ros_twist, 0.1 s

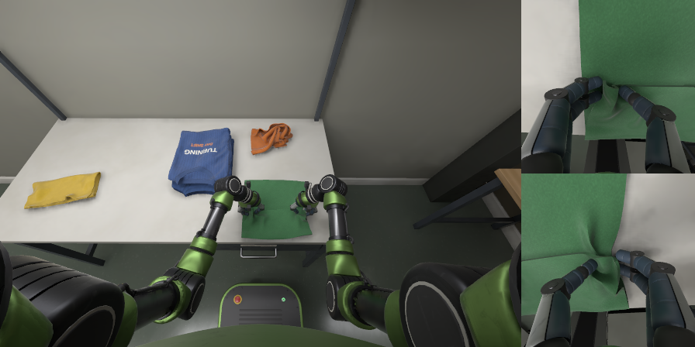R 468 -185 822, 1 1 -100, 0 -100 -1, 26, tips 0 -24 146, 12 19 146, -12 20 146. L 469 43 821, 1 -1 -100, -1 -100 1, 23, tips 0 24 146, 12 -17 147, -12 -16 146. Base. Head 0 57. Camera 101 0 1705, 54 0 -84, 0 -100 0

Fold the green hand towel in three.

right_twist: {linear: {x: 0.001, y: -0.031, z: 0.010}, angular: {x: 0.00, y: 0.00, z: 0.00}}
right_gripper: {position: 0.013}
right_thumb: {thumb_x: 0.000, thumb_y: 0.000, thumb_z: 0.000}
right_index: {index_x: 0.000, index_y: 0.000, index_z: 0.000}
right_middle: {middle_x: 0.000, middle_y: 0.000, middle_z: 0.000}
left_twist: {linear: {x: 0.000, y: 0.030, z: 0.010}, angular: {x: 0.00, y: 0.00, z: 0.00}}
left_gripper: {position: 0.010}
left_thumb: {thumb_x: 0.000, thumb_y: 0.000, thumb_z: 0.000}
left_index: {index_x: 0.000, index_y: 0.000, index_z: 0.000}
left_middle: {middle_x: 0.000, middle_y: 0.000, middle_z: 0.000}
cmd_vel: {linear: {x: 0.000, y: 0.000}, angular: {z: 0.00}}
head: {pan: 0.00, tilt: 0.00}
